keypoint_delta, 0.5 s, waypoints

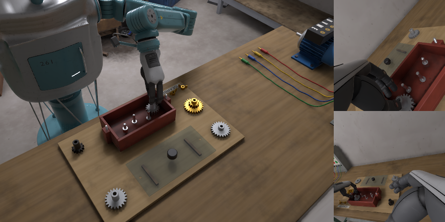R -417 361 489, 61 56 56, 55 21 -81, 96, tips 15 -12 123, 21 106 124, 4 106 125. L -29 568 571, 0 100 -5, -40 5 91, 17, tips 15 -29 124, 24 -62 126, 6 -60 125. Camera 655, 2 74 67, 100 -3 0

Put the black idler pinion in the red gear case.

R500500500 L426476448497499523503499484t500508500i500489500m500488501
